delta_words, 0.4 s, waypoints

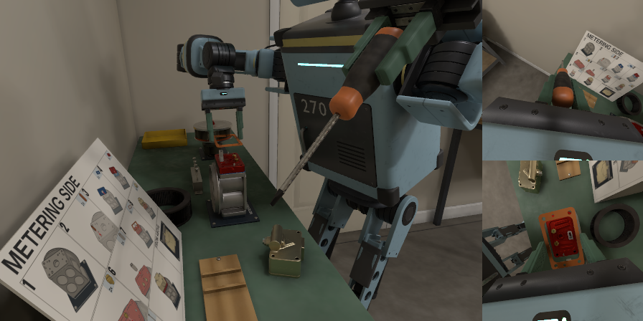R -45 217 776, 6 95 -31, -98 0 -21, 65. L 129 23 318, -62 68 -39, -53 0 85, 29. Base. Camera 1276, -1 35 94, 100 3 0

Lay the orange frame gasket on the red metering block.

R right 1 down 11 away 15 tipaway 0 close 2 L near 1 close 18
